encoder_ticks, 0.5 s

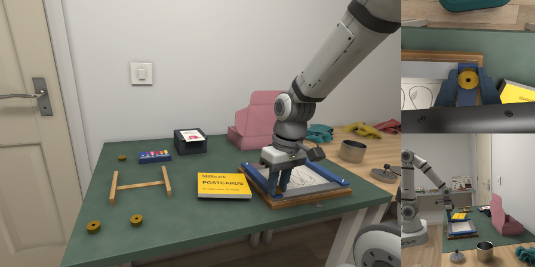R joints 13 0 142 0 37 -11, 348 -66 54, 0 -1 -100, 3 100 -1, 26. Torso joints 377. Camera 28 327 376, 84 -41 -35, -43 -90 4
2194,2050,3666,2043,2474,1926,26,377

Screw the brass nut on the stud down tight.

2200,2050,3664,2050,2473,2643,16,377
